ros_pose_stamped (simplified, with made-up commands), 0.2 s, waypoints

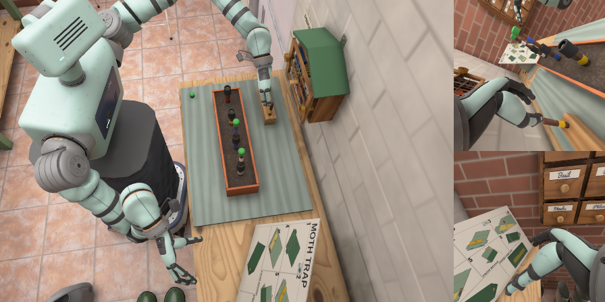R 429 -412 1044, 75 -2 -66, -4 -100 -2, 81, tips 13 -10 103, 18 89 104, 3 90 105. L 590 146 965, 28 -14 -95, -11 98 -17, 28, tips 13 -19 104, 20 -60 105, 6 -60 105. Base. Camera 531 -505 1857, -6 44 -90, 99 10 -2
right_pose: {position: {x: 0.4295, y: -0.4117, z: 1.0444}, orientation: {x: -0.912, y: 0.023, z: -0.410, w: 0.002}}
right_gripper: {position: 0.0806}
right_thumb: {thumb_x: 0.0126, thumb_y: -0.0103, thumb_z: 0.1033}
right_index: {index_x: 0.0178, index_y: 0.0890, index_z: 0.1043}
right_middle: {middle_x: 0.0034, middle_y: 0.0896, middle_z: 0.1053}
left_pose: {position: {x: 0.5901, y: 0.1455, z: 0.9654}, orientation: {x: -0.067, y: 0.986, z: -0.078, w: 0.135}}
left_gripper: {position: 0.0279}
left_thumb: {thumb_x: 0.0127, thumb_y: -0.0193, thumb_z: 0.1045}
left_index: {index_x: 0.0202, index_y: -0.0599, index_z: 0.1053}
left_middle: {middle_x: 0.0055, middle_y: -0.0596, middle_z: 0.1051}
base: {forward: 0.0000, left: 0.0000, turn_left: 0.000}

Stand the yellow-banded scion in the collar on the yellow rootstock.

right_pose: {position: {x: 0.4299, y: -0.4125, z: 1.0438}, orientation: {x: -0.911, y: 0.023, z: -0.412, w: 0.001}}
left_pose: {position: {x: 0.6060, y: 0.1555, z: 0.9517}, orientation: {x: -0.093, y: 0.980, z: -0.086, w: 0.152}}
left_thumb: {thumb_x: 0.0129, thumb_y: -0.0190, thumb_z: 0.1044}
left_index: {index_x: 0.0205, index_y: -0.0604, index_z: 0.1055}
left_middle: {middle_x: 0.0055, middle_y: -0.0601, middle_z: 0.1060}
base: {forward: -0.0001, left: -0.0003, turn_left: 0.000}
